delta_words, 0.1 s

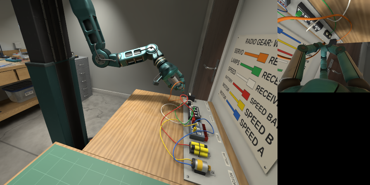R 229 245 598, 68 73 -7, 1 8 100, 2, tips 0 -13 152, -1 0 146, -12 7 152. Base. Camera 353, 2 42 91, 100 -5 0

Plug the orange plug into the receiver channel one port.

R right 14 down 22 near 23 tipnear 11 ccw 5 tipleft 13 close 2t500513494i496498497m517490490 B500500500
